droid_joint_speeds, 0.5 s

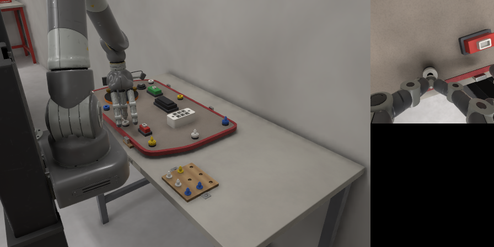R joints -67 20 -11 121 -12 53 144, 298 348 944, -2 -11 -99, -24 -97 11, 5, tips 0 -17 175, 30 95 176, 0 11 177, -30 99 175. Torso joints 762. Base. Camera -52 -757 1516, 43 76 -48, 86 -50 -2

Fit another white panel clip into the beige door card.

[0.02, -0.03, 0.01, 0.07, 0.06, -0.14, 0.00, 1.00, 0.000, 0.012, -0.007, 0.000, 0.004, -0.002, 0.000, -0.017, -0.010, 0.000, 0.000, 0.000, 0.000, 0.000, 0.000, 0.000]
